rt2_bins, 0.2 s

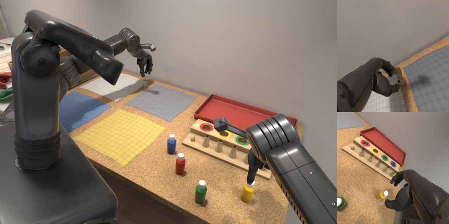R 505 -188 918, 0 0 -100, 96 29 0, 49, tips 15 15 125, 24 79 125, 6 79 125, -10 40 66, -21 39 60. L 675 529 884, -1 0 -100, -91 -42 1, 29, tips 15 -25 125, 24 -69 125, 6 -69 125, -10 -40 66, -21 -39 59. Base. Camera 56 -351 1380, 55 62 -56, 76 -65 3

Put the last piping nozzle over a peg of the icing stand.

0 128 128 128 128 128 128 123 128 128 128 128 128 128 128 128 128 128 128 128 128 128 128 128 130 120 128 128 128 179 128 128 128 128 128 128 128 128 128 128 128 128 128 128 128 128 128 128
